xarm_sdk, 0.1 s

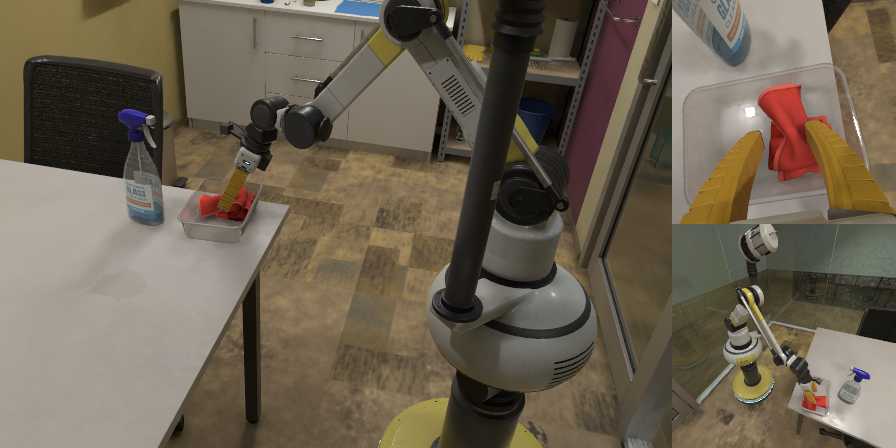R 626 338 799, 27 32 -91, 77 -64 0, 56. Camera -579 862 1570, 69 -49 -54, -55 -84 6
arm.set_servo_cartesian([626.4, 337.7, 798.6, 179.9, -24.4, 50.1])
arm.set_gripper_position(426)

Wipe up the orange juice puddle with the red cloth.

arm.set_servo_cartesian([616.0, 325.5, 831.6, 180.0, -24.5, 50.0])
arm.set_gripper_position(424)
